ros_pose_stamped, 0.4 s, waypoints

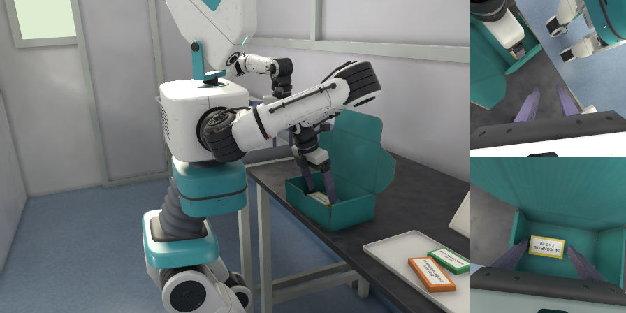R 397 -35 42, 30 5 -95, 17 -99 0, 105. L 341 148 164, 0 0 -100, -94 35 0, 44. Base. Camera -151 -1085 575, 24 92 -32, 96 -27 -5
right_pose: {position: {x: 0.3974, y: -0.0353, z: 0.0425}, orientation: {x: -0.984, y: -0.083, z: -0.156, w: 0.013}}
right_gripper: {position: 0.1049}
left_pose: {position: {x: 0.3406, y: 0.1478, z: 0.1644}, orientation: {x: 0.571, y: -0.821, z: 0.000, w: 0.001}}
left_gripper: {position: 0.0440}
base: {forward: 0.0000, left: 0.0000, turn_left: 0.000}

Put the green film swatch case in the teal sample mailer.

right_pose: {position: {x: 0.3982, y: -0.0578, z: 0.1092}, orientation: {x: -0.984, y: -0.082, z: -0.155, w: 0.012}}
left_pose: {position: {x: 0.3404, y: 0.1477, z: 0.1645}, orientation: {x: 0.571, y: -0.821, z: 0.000, w: 0.001}}
